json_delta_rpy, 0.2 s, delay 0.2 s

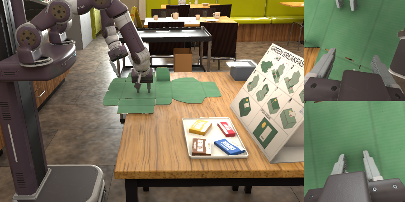R 488 -44 20, 1 51 -86, 100 0 1, 40. L 392 104 69, 39 -42 -82, -92 -17 -36, 83. Base. Camera 559 -1409 520, -2 92 -38, 100 2 -2

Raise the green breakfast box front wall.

{"left": {"position": {"x": -15.7, "y": -6.3, "z": -22.3}, "rotation": {"roll": 1.1, "pitch": -1.0, "yaw": 0.6}, "grip": 1.00}}
